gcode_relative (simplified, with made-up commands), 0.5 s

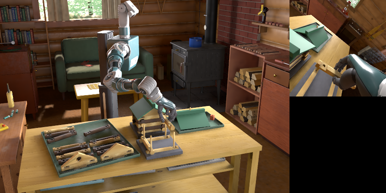R 514 -598 153, -1 -1 -100, 82 57 -1, 17, tips 15 31 124, 24 62 125, 6 63 125, -10 42 56, -22 42 51. Base. Camera 909 -2020 810, -32 89 -34, 94 33 -2

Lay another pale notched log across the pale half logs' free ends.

G91 G1 X13.1 Y8.2 Z-19.0 A0.1 B0.2 C1.7 S2.2
